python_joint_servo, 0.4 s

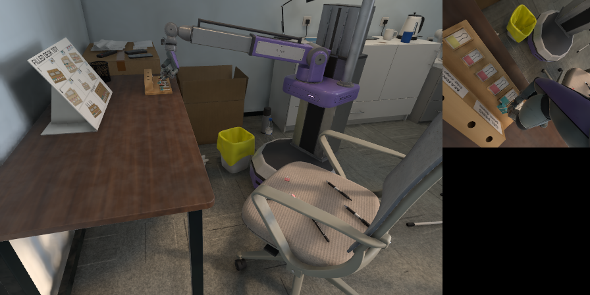R joints 30 99 279 15 -93 161, 773 -359 819, 74 3 -67, -65 25 -72, 0, tips 22 45 120, 21 57 121, 6 36 87, -9 31 78, -19 33 70. Torso joints 423. Base. Camera 1313 907 1229, -50 -69 -52, -82 58 3
arm.servo_j([0.529, 1.721, 0.279, 0.260, -1.631, 2.805])
arm.gripper.move(0.000)
arm.move_thumb(0.022, 0.045, 0.120)
arm.move_index(0.021, 0.057, 0.121)
arm.move_middle(0.006, 0.036, 0.087)
arm.move_ring(-0.009, 0.031, 0.078)
arm.move_little(-0.019, 0.033, 0.070)
torso.move(0.423)
base.move(0.000, 0.000, 0.000)

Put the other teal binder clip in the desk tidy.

arm.servo_j([0.528, 1.713, 0.277, 0.256, -1.618, 2.812])
arm.move_thumb(0.023, 0.053, 0.116)
arm.move_index(0.021, 0.051, 0.120)
arm.move_middle(0.006, 0.037, 0.086)
arm.move_little(-0.017, 0.033, 0.071)
